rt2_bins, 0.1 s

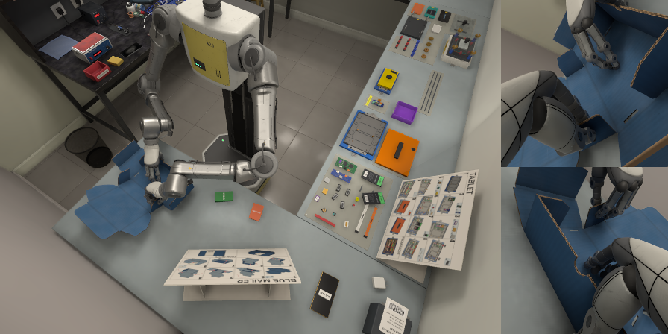R 530 -43 14, 6 3 -100, 85 52 7, 104, tips 8 -14 131, 25 113 135, 7 112 135, -11 113 131. L 662 89 61, 39 -6 -92, 2 100 -6, 0, tips 17 -42 134, 20 -55 135, 6 -56 135, -12 -56 132. Base. Camera 753 657 1092, -40 -28 -87, -57 82 0

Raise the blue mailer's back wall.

0 128 128 128 128 128 128 20 128 128 128 128 128 128 128 128 128 128 128 128 125 128 128 127 116 129 255 128 128 128 128 128 128 128 128 128 128 128 128 128 128 128
